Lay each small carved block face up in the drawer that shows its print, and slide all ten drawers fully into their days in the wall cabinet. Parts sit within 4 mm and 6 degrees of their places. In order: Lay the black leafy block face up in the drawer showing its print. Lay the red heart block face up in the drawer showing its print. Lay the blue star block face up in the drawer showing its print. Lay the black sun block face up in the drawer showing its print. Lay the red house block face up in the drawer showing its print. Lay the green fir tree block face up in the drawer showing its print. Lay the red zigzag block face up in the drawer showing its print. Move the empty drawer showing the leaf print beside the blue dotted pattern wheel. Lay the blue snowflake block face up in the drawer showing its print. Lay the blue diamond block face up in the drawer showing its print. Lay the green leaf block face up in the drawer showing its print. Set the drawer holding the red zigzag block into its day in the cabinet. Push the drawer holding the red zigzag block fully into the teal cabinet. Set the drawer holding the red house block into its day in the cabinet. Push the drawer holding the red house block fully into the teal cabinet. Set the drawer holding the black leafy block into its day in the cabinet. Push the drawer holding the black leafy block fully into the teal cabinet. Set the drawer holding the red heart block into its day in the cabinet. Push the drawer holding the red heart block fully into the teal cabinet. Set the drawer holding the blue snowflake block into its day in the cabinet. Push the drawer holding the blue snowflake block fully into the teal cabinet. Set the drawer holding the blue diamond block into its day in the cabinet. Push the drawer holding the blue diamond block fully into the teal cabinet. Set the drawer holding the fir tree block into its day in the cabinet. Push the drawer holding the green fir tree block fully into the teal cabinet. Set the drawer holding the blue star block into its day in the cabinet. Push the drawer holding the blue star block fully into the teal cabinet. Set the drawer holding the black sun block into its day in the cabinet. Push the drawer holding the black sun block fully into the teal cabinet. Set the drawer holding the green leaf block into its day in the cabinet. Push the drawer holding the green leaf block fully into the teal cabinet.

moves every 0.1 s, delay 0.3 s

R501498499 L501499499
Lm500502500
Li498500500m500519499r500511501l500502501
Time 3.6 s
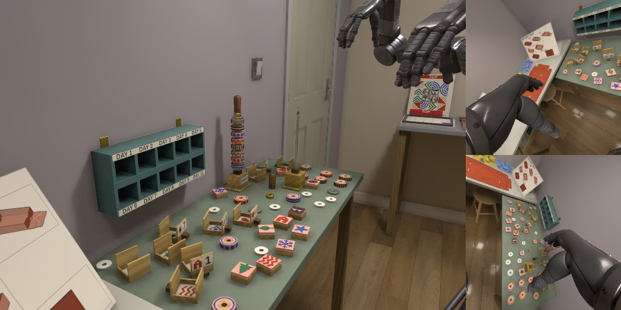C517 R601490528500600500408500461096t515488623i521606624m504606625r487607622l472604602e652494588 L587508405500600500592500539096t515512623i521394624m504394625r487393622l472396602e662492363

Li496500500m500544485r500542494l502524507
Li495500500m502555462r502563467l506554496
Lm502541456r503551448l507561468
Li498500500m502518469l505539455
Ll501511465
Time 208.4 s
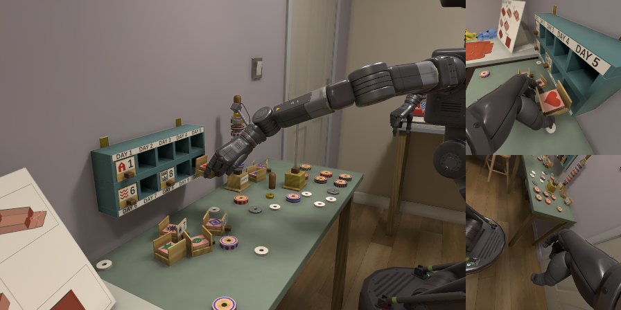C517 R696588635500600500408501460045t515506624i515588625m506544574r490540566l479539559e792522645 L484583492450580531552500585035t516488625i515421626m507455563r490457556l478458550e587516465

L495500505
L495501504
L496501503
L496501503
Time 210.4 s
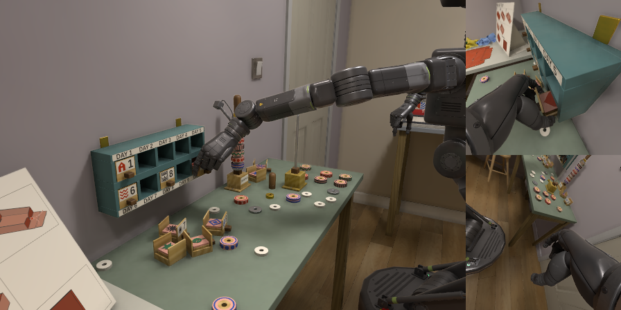C517 R696588635500600500408500460045t515506624i515588625m506544574r490540566l479539559e792522645 L475583497458587525552500585035t516488625i515421626m507455563r490457556l478458550e579519480

Lt501491499i501509499
Lt500501500i500499500
Lt500501500i500499500
Lt500502500i500498500
Lt500502500i500498500
Lt500504500i500495500m500500501r500500501
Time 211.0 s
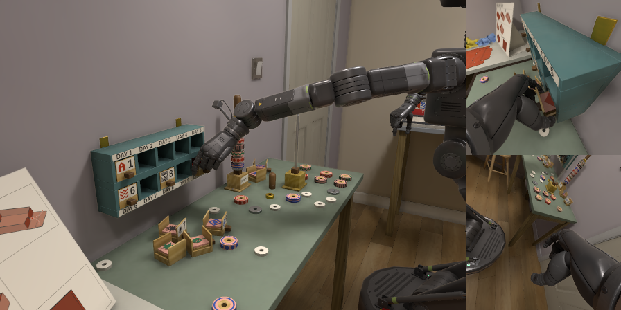C517 R696588635500600500408501460045t515506624i515588625m506544574r490540566l479539559e792522645 L475583498458587525552500585038t516490625i515419626m507455563r490457556l478458550e579519480

Lt500504500i500494500m500501505r500501502l500501501
Lt499502500m500500506r500502506l501502505
Lm500500506r500501504l500501504
Lm500500506r500501507l501501506
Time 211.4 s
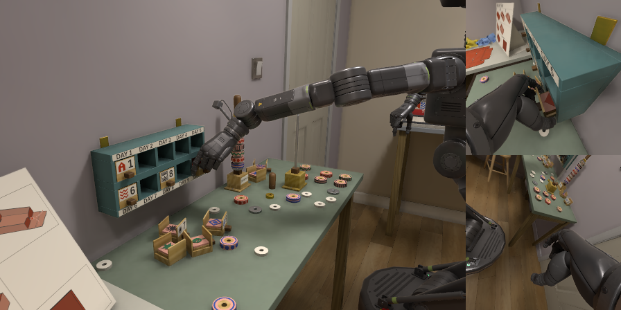C517 R696588635500600500408501460045t515506624i515588625m506544574r490540566l479539559e792522645 L475583498458587525552500585043t516494625i515415626m507456565r490458556l478459551e579519480

L509498496m500501505
L519498490500502499500r500501504l501501504
L528497490500505500500r500500502l500500502
L532498495500508500500
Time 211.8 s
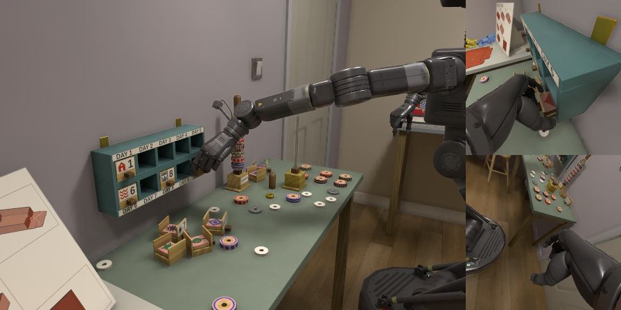C517 R696588635500600500408501460045t515506624i515588625m506544574r490540566l479539559e792522645 L475583497459587525552500585045t515494625i515413626m507456573r490460564l479461557e579519479

L531498506500509500500
L525499515500508500500
L513499518500505500500
L501500515
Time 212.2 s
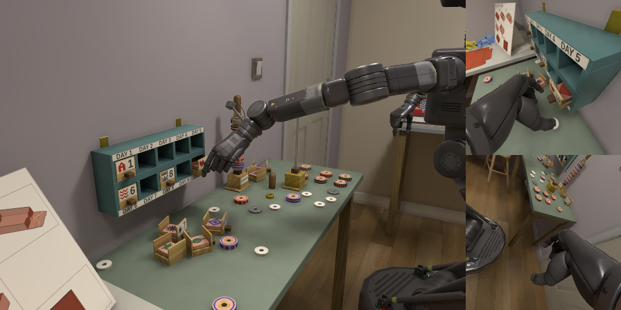C517 R696587635500600500408500460045t515506624i515588625m506544574r490540566l479539559e792522645 L487582495461587529559500580045t515494625i515413626m507457574r490460566l478461559e587516465

L491499512500501499500
L485499511
L484499510
L487499510
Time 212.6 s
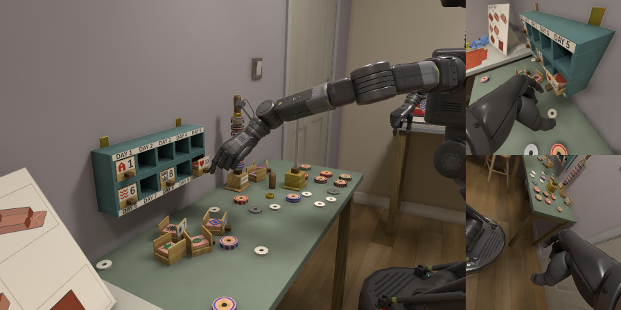C517 R696588635500600500408500460045t515506624i515588625m506544574r490540566l479539559e792522645 L489582501463588530563500578045t515494625i515413626m507457574r490460566l478461559e586516466

L492499507
L496499503
hold
L500498501
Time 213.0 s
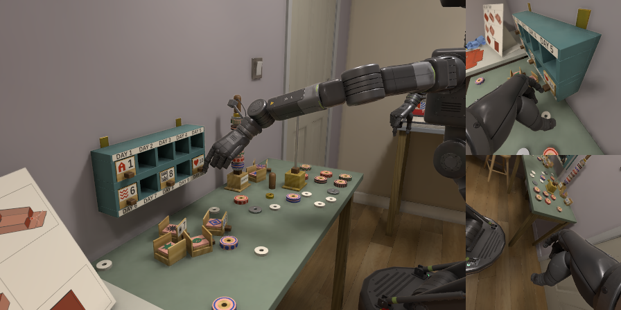C517 R696588635500600500408500460045t515506624i515588625m506544574r490540566l479539559e792522645 L484583504463588531563500577045t515494625i515412626m507457574r490460566l478461559e583517471

hold
hold
L511496501
L523494503500499501500
L530488517500497500500
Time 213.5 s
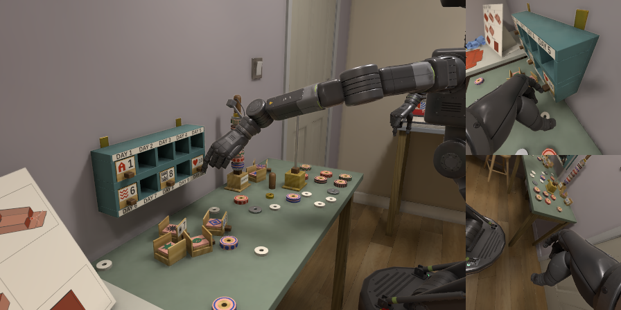C517 R696588635500600500408500460045t515506624i515588625m506544574r490540566l479539559e792522645 L484582504463588531563500578044t515494625i515413625m507457574r490460566l478461559e583517471

L530483535500495500500
L528479547500494500500
L527480550500494500500
L526480550500495499500
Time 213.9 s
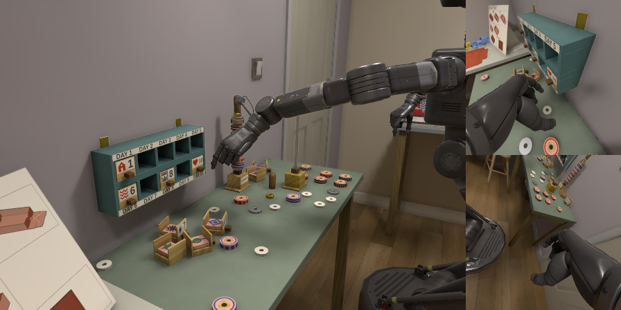C517 R696587635500600500408501460045t515506624i515588625m506544574r490540566l479539559e792522645 L494578510461587529560500580045t515494625i515413626m507457574r490460566l478461559e585516467

L525480550500495499500e485497525
L526480550500494499500
L525478549499494500500
L526480549499494499500
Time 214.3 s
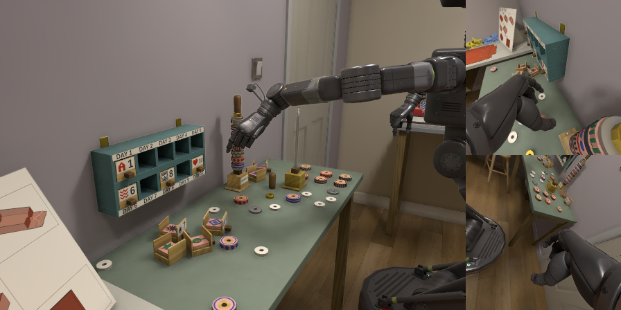C517 R696588635500600500408501460045t515506624i515588625m506544574r490540566l479539559e792522645 L504571529460588526554499584045t515494625i515412626m507457574r490460566l478461559e581516474

L526481549500494500500
L526483549500494500500
L526485550500494500500
L526488551500494499500e492495548
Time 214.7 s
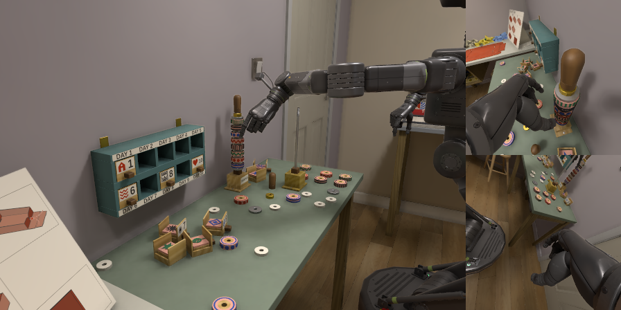C517 R696588635500600500408500460045t515506624i515588625m506544574r490540566l479539559e792522645 L515563549458588522546500589045t515494625i515412626m507457574r490460566l478461559e576515489

L527493551500494499500e495496551
L526500550500493500500e498500554
L525510549500492500500e502506554
L522523543500492500500e505512551
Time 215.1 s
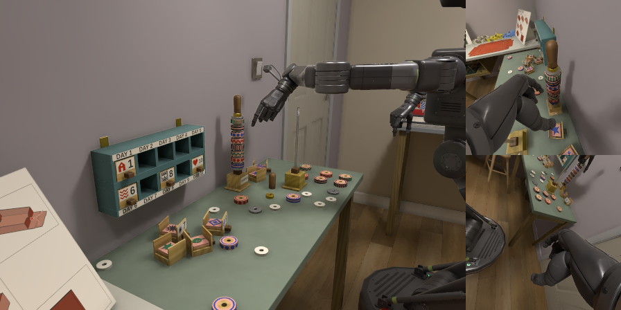C517 R696588635500600500408500460045t515506624i515588625m506544574r490540566l479539559e792522645 L526558569456588518539500592045t515494625i515412626m507457574r490460566l478461559e572514508

L519533537500493499500
L513545525500494499500
L507551516500495500500
L504555509500496500500
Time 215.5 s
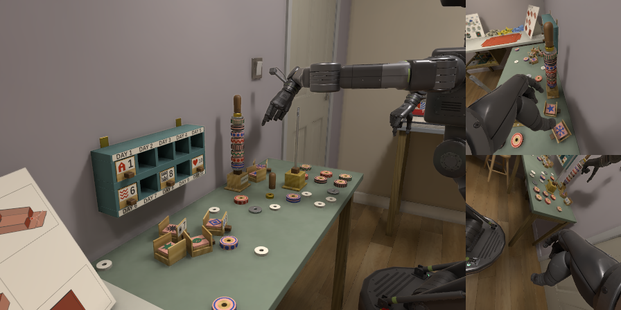C517 R696588635500600500408500460045t515506624i515588625m506544574r490540566l479539559e792522645 L535566587455588513528500596045t515494625i515412626m507457574r490460566l478461559e574518529

L503556506500496500500e510527519
L502556505501496500500e512530518
L501553505501496500500e515532518
L501540504e513525514
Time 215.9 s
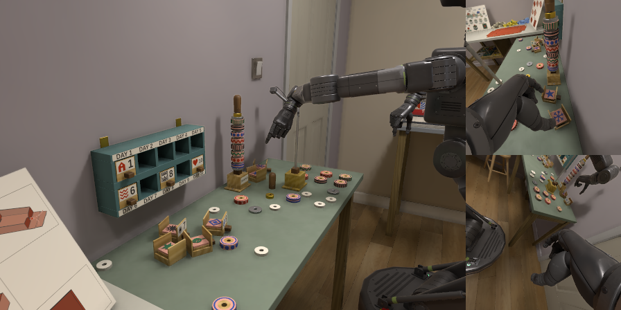C517 R696588635500600500408500460045t515506624i515588625m506544574r490540566l479539559e792522645 L537588592454588510522501598045t515494625i515412626m507457574r490460566l478461559e579529539

L501526502500498500500e510517510
L501512500
hold
hold
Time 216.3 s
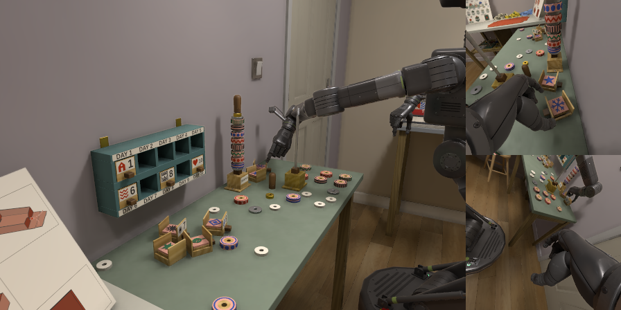C517 R696588635500600500408500460045t515506624i515588625m506544574r490540566l479539559e792522645 L538605594454588508517500598045t515494625i515412626m507457574r490460566l478461559e584540545

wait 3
L499499498
hold
hold
L500499498
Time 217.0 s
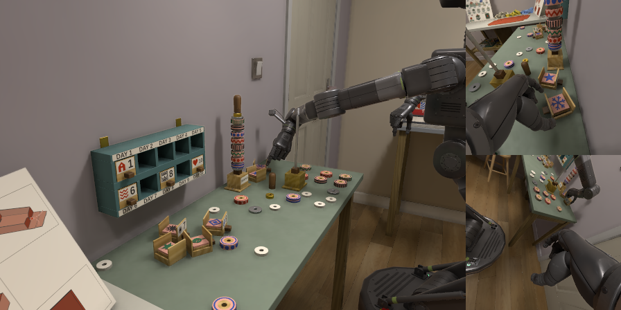C517 R696588635500600500408500460045t515506624i515588625m506544574r490540566l479539559e793522645 L538607594454588508517500599045t515494625i515412626m507457574r490460566l478461559e584540545

hold
hold
L497507500
L494515501
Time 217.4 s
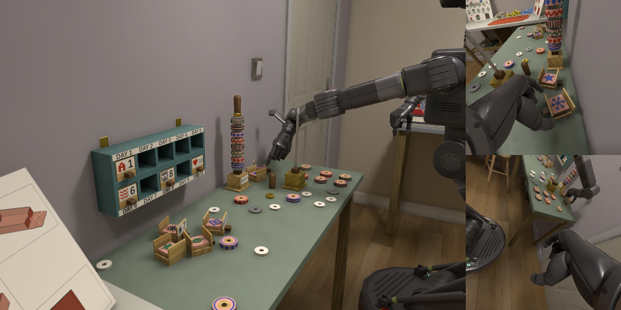C517 R696588635500600500408500460045t515506624i515588625m506544574r490540566l479539559e793522645 L537606593454588508517500599045t515494625i515412626m507457574r490460566l478461559e584540545

L492521501500501500500
L492521501
L493517500
L496511500
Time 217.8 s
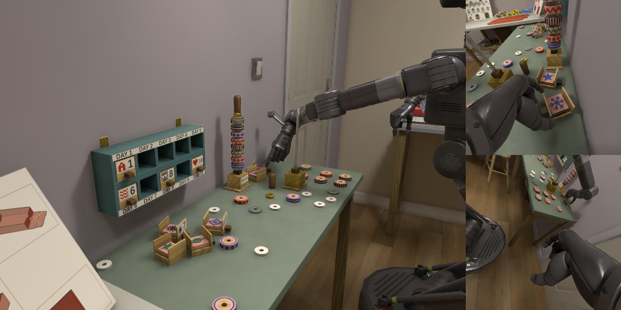C517 R696588635500600500408500460045t515506624i515588625m506544574r490540566l479539559e793522645 L536610594454588508517500599045t515494625i515412626m507457574r490460566l478461559e586543547

L498504500
hold
hold
Lt500498500i500502500
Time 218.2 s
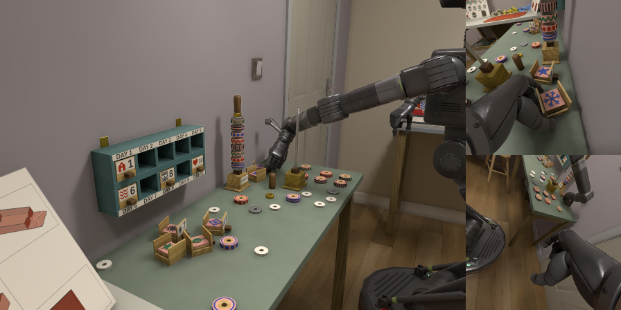C517 R696588635500600500408500460045t515506624i515588625m506544574r490540566l479539559e793522645 L533617594454588508518500598045t515494625i515412626m507457574r490460566l478461559e589546551

Lt500493500i500508500
Lt500489500i500511500
Lt500489500i500510500
Lt499496500i500504500
Lt500487499i501513499m500500497r500500497l501500498
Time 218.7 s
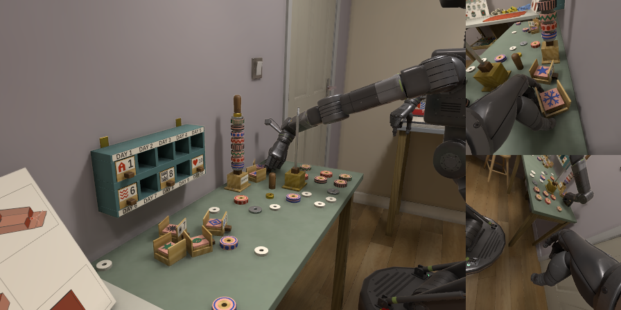C517 R696588635500600500408500460045t515506624i515588625m506544574r490540566l479539559e793522645 L533617594454588508518500598039t516491625i515417626m507457574r490460566l478461559e589546551

Lt501479497i502521496
Lt501478497i502522496m500500497r500500497l501500497
L500497499t501475496i502524495m500500497r500500497
L500487499m500500497l501500498
L500473499t501475495m500500497r500500497l500500498
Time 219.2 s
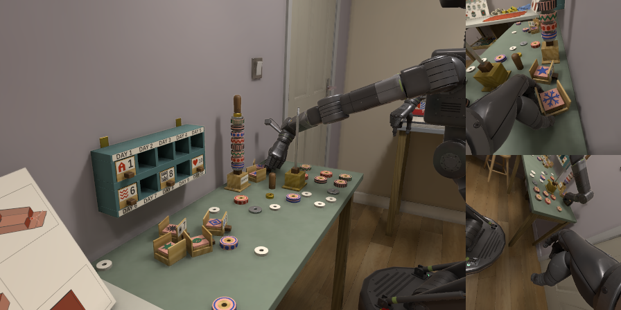C517 R696588635500600500408500460045t515506624i515588625m506544574r490540566l479539559e793522645 L533617594454588508518500598034t516488625i515421626m507457571r490460563l479461557e589546551

L499458499m500500497l500500498
L500449499m500500497r500499497l500500498e484473486
L500444499500501500500e484470486
L500444498500502501500m500499497r500499497l500499498e486472486
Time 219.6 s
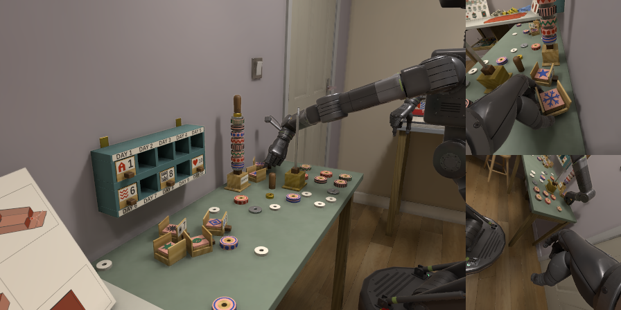C517 R696588635500600500408500460045t515506624i515588625m506544574r490540566l479539559e793522645 L533610594454588508518500598034t515488625i514421625m507457568r490460560l479461555e586542547

L501445496500504501500e487474483
L503446494500505501500e488474479
L507448488501508501500m500499499r500499499l500499499
L510449482501510502500
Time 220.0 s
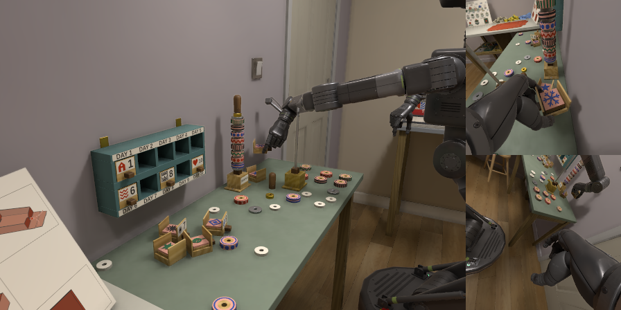C517 R696588635500600500408500460045t515506624i515588625m506544574r490540566l479539559e793522645 L533588594453588509520500598034t515488624i514421625m507456564r490459557l479460552e579530541

L512451475501513503500
L514454471501514503500e491477454
L516456468501516503500e494475450
L518458467501517503500e498478449
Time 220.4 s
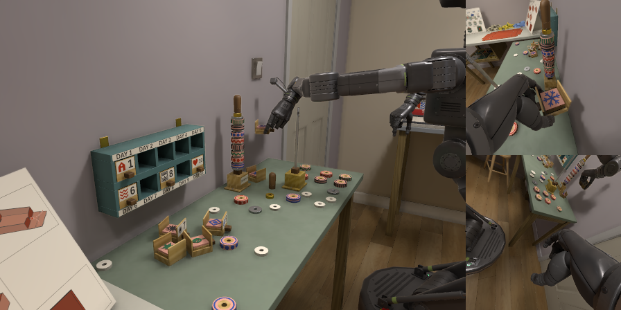C517 R696588635500600500408500460045t515506624i515588625m506544574r490540566l479539559e793522645 L536567589453587516532500595035t515488624i514421625m507455563r490458556l478459551e574521527

L519460466501517503500e501484445
L517462468502517503500e505488447
L513471475501513502500e506492459
L509479484501508501500
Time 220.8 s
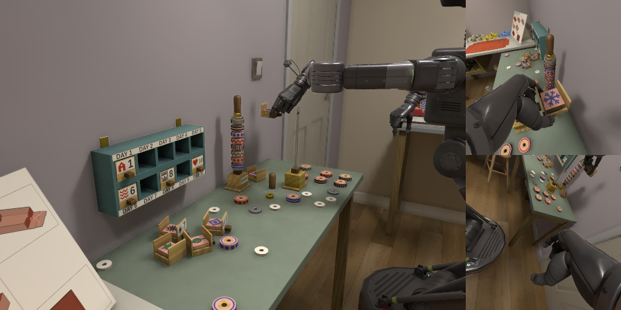C517 R696588635500600500408500460045t515506624i515588625m506544574r490540566l479539559e792522645 L543550577454584528552500585035t515488624i514421625m507455563r490458556l478459551e573512506

L504490493500504500500
hold
hold
hold
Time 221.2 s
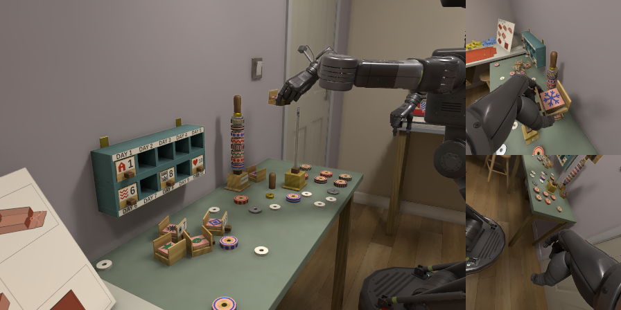C517 R696587635500600500408500460045t515506624i515588625m506544574r490540566l479539559e792522645 L547539568457583537565500576035t515488624i514421625m507455563r490458556l478459551e574510494

hold
hold
hold
L501500501
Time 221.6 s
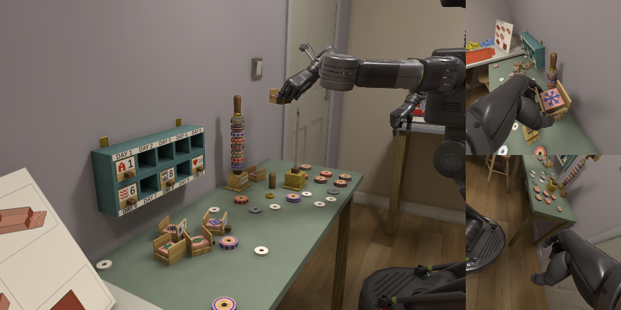C517 R696588635500600500408500460045t515506624i515588625m506544574r490540566l479539559e792522645 L547539568458583537566500575035t515488624i514421625m507455563r490458556l478459551e574510493

hold
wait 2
B500501500
B500505502
Lt500476496i503524495r499499499l500499500 B499512506
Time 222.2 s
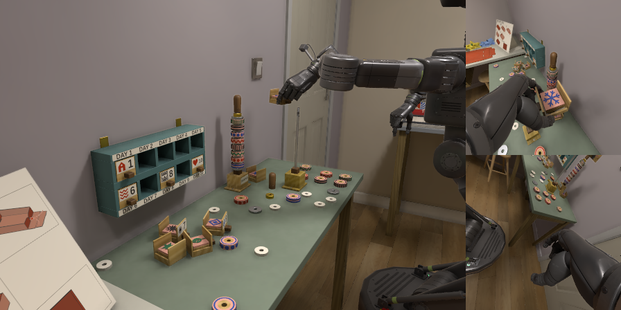C517 R696588635500600500408500460045t515506624i515588625m506544574r490540566l479539559e792522645 L548539568458583537566500575035t515488624i514421625m507455563r490458556l478459551e574510494

L498500498 B499522511
B498531515
B498539519
B497545523
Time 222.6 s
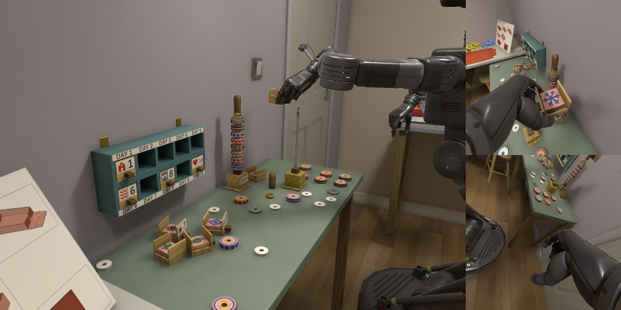C517 R692588632500600500409500459045t515506624i515588625m506544574r490540566l479539559e787522643 L544539563457583536564501576035t514488624i515421626m507455563r490457556l478458551e571510488

B497551525
B496556528
B496560530
B495562531
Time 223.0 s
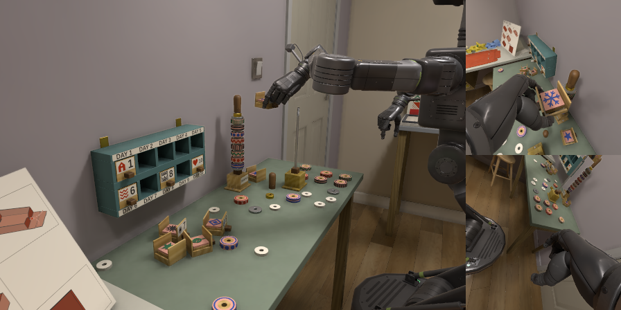C517 R671588618500600500412500453045t515506624i515588625m506544574r490540566l479539559e766522635 L528539538455583533559500581035t514488624i515421626m507455563r489457556l478458551e561510466

B495565532
Lt503475496 B495564532
B496564532
B496560530
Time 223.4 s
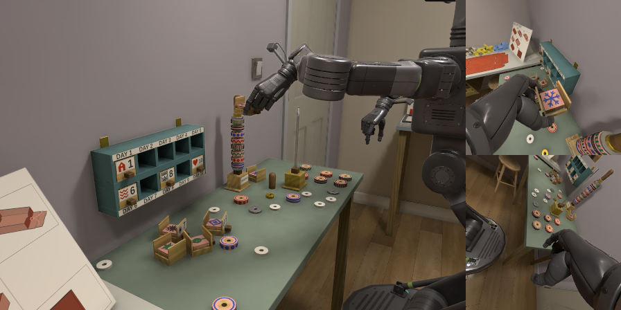C517 R644588596500600500417500445045t515506624i515588625m506544574r490540566l479539559e737522622 L509539504452583529551500586035t514488624i515421626m507455563r489457556l478458551e549510435

B496556528
B496552526
B497546523
B498539519
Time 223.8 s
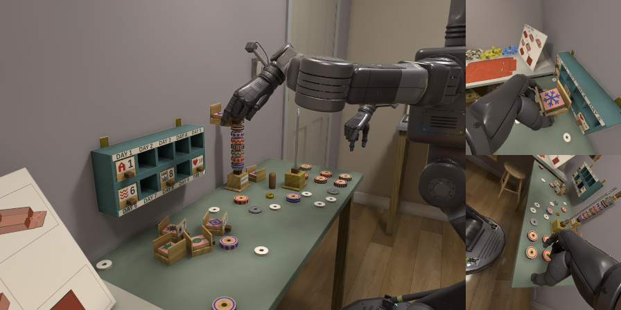C517 R620588571501600500422501437045t515506624i515588625m506544574r490540566l479539559e710522607 L494540467450583524543500590035t515488624i515421626m507455563r489457556l478458551e540510403

B498531515
B499523511
B500514507
hold
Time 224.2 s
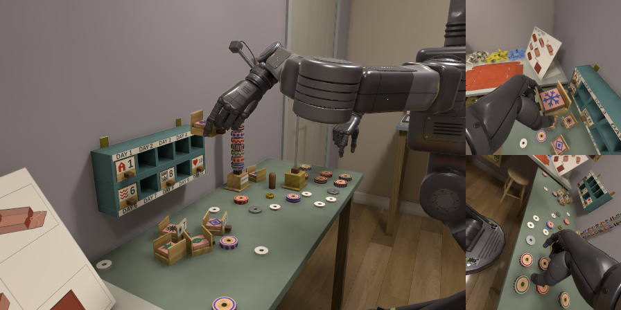C517 R605587554500600501426501433045t515506624i515588625m506544574r490540566l479539559e693522595 L486540442448583521538500593035t515488624i515421626m507455563r489457556l478458551e536510381

hold
hold
hold
hold
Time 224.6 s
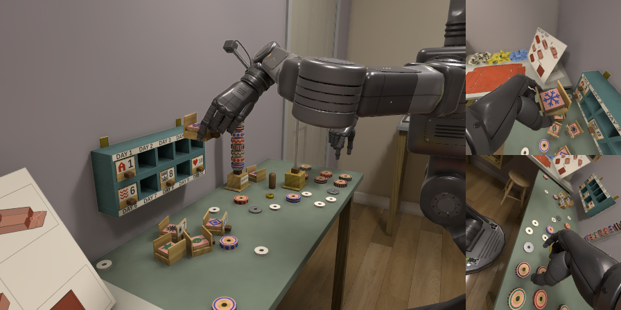C517 R602588551500600500427501432045t515506624i515588625m506544574r490540566l479539559e690522593 L485539438448583520536500593035t515488624i515421626m507455563r489457556l478458551e535510377

hold
hold
hold
hold
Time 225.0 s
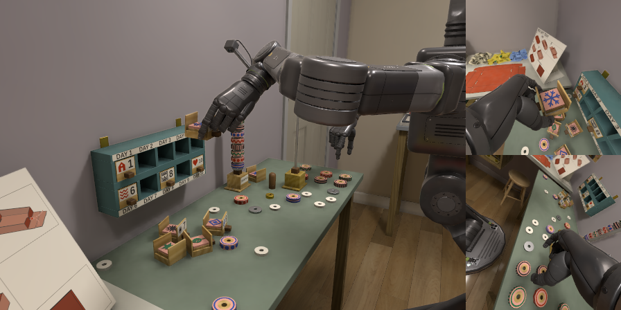C517 R603588551500600500427500432045t515506624i515588625m506544574r490540566l479539559e690522593 L485539438448583520536500593035t515488624i515421626m507455563r489457556l478458551e535510377

L493508502500502500500
L484518503500504501500
L475529504501506502500
L470534506501507502500
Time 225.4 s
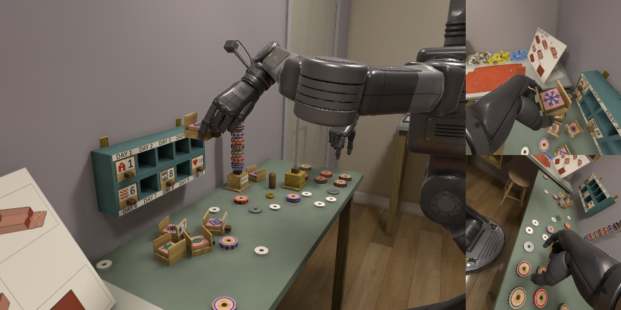C517 R603588551500600500427500432045t515506624i515588625m506544574r490540566l479539559e690522593 L484540438448583521537500593035t515488624i515421626m507455563r489457556l478458551e535510377

L468537507501507502500
L466537508501507502500
L464534510501507502500e494508510
L465527512500506501500
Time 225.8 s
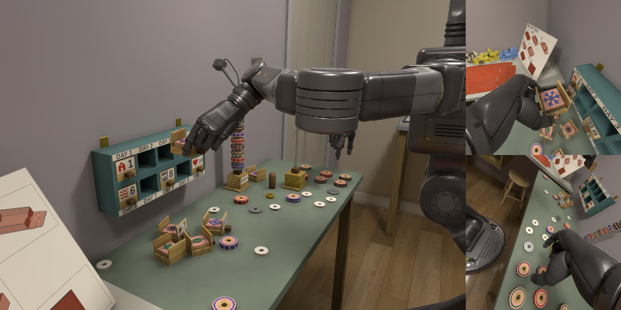C517 R603588551500600500427500432045t515506624i515588625m506544574r490540566l479539559e690522593 L473554441448581526545500589035t515488624i515421626m507455563r489457556l478458551e535515378

L471515512500504501500
L481506511
L491499507
L497497503
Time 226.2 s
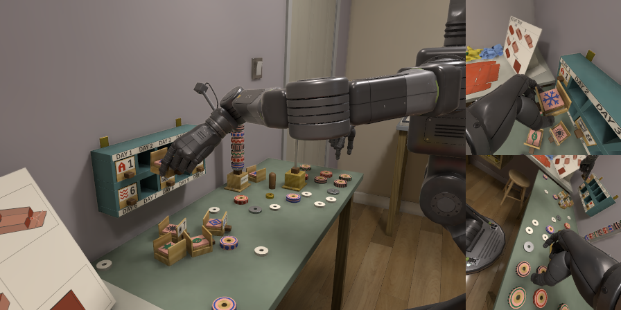C517 R602588551500600500427500432045t515506624i515588625m506544574r490540566l479539559e690522593 L459565445450581530552500585035t515488624i515421626m507455563r489457556l478458551e532518383

hold
hold
hold
hold
